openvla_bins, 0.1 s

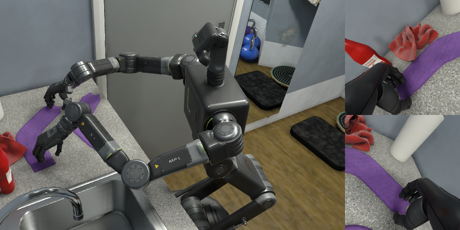R -502 -38 1509, -16 76 63, -98 -19 -2, 38, tips 15 20 124, 21 73 126, 4 74 125, -12 74 122, -28 76 109. L -458 146 1294, -16 78 61, 90 -14 41, 37, tips 15 -21 124, 21 -73 126, 4 -73 125, -12 -74 122, -28 -76 109. Base. Camera 1920, 9 -77 -64

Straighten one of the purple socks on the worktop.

128 131 131 128 128 128 102 128 128 128 128 128 128 128 128 128 128 128 128 128 128 128 127 132 131 128 128 128 102 128 128 128 128 128 128 128 128 128 128 128 128 128 128 128 128 128 128
